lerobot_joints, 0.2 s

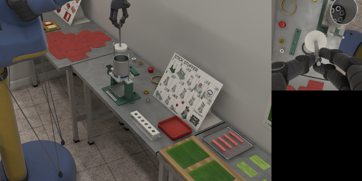R joints 115 29 -110 121 -72 15 -16, 628 -70 403, -1 1 -100, -96 -30 1, 0, tips 0 -12 176, 15 13 178, -15 3 175. Torso joints 819. Base. Camera -200 -2009 1330, 36 75 -56, 90 -43 1
{"j1.pos": 114.5, "j2.pos": 29.2, "j3.pos": -109.6, "j4.pos": 121.2, "j5.pos": -72.3, "j6.pos": 14.9, "j7.pos": -16.5, "grip.pos": 0, "thumb_x.pos": 0.0, "thumb_y.pos": -11.9, "thumb_z.pos": 175.8, "index_x.pos": 15.2, "index_y.pos": 13.2, "index_z.pos": 178.1, "middle_x.pos": -15.2, "middle_y.pos": 2.9, "middle_z.pos": 174.8, "t1.pos": 819.2, "forward.pos": 0.0, "left.pos": 0.0, "turn_left.pos": 0.0}

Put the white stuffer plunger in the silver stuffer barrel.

{"j1.pos": 117.7, "j2.pos": 32.3, "j3.pos": -111.1, "j4.pos": 121.3, "j5.pos": -72.9, "j6.pos": 17.3, "j7.pos": -19.8, "grip.pos": 0, "thumb_x.pos": 0.0, "thumb_y.pos": -4.6, "thumb_z.pos": 172.6, "index_x.pos": 15.2, "index_y.pos": 1.3, "index_z.pos": 173.2, "middle_x.pos": -15.2, "middle_y.pos": 1.6, "middle_z.pos": 174.2, "t1.pos": 819.4, "forward.pos": 0.0, "left.pos": 0.0, "turn_left.pos": 0.0}
